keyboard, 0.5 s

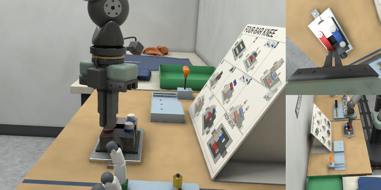R -64 215 606, 0 100 0, 85 0 -53, 8. Camera 282, 1 25 97, 100 -4 0

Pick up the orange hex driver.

> r5 w1 z15
